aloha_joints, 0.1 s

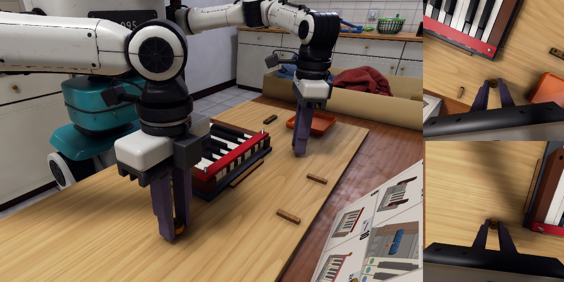R joints 99 40 -101 83 -82 86 -140, 533 -239 841, 0 0 -100, -4 100 0, 25. L joints 100 16 -106 59 105 -84 73, 587 124 842, 0 0 -100, -52 85 0, 25. Torso joints 255. Base. Camera 767 -443 1145, -55 70 -46, 79 62 0
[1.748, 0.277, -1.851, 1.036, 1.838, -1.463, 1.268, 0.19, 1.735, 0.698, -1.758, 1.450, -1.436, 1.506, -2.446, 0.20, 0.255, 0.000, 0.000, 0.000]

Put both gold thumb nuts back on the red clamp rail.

[1.777, 0.277, -1.832, 1.031, 1.848, -1.503, 1.270, 0.16, 1.766, 0.695, -1.741, 1.442, -1.416, 1.548, -2.448, 0.16, 0.255, 0.000, 0.000, 0.000]
